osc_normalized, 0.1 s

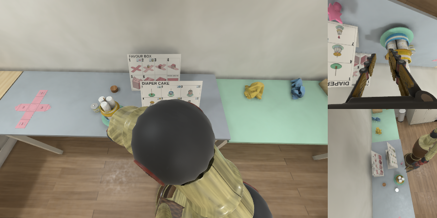R 315 580 1063, 53 42 -74, -62 78 0, 36. Base. Camera 38 222 1781, 50 17 -85, 33 -94 0

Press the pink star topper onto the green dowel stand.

[0.022, -0.121, -0.071, -0.006, 0.008, 0.053, 0.45, 0.000, 0.000, 0.000]
